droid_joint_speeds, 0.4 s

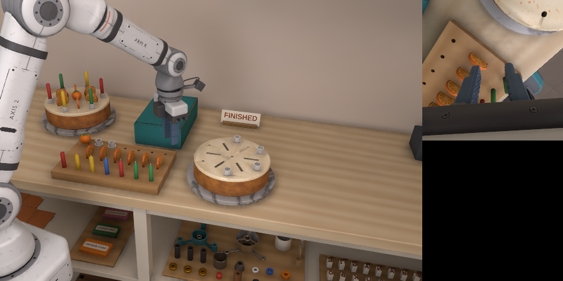R joints 22 20 105 0 54 12, 520 -185 134, -1 0 -100, -55 -83 1, 32. Torso joints 472. Base. Camera -398 -674 752, 80 32 -52, 39 -92 4

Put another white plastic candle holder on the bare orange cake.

[-0.46, -0.03, 0.16, 0.00, -0.14, 0.46, 0.71, 0.000, 0.000, 0.000, 0.000]
